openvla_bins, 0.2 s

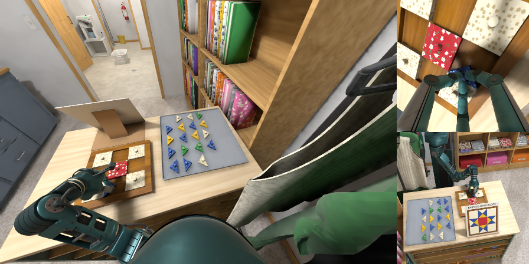R -375 219 538, -6 42 90, 17 90 -41, 8, tips 0 -10 151, 12 7 151, -11 6 151. Base. Camera 1421, 0 -69 -72

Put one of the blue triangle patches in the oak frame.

128 128 128 128 128 128 18 128 125 129 131 130 129 124 130 129 128 128 128
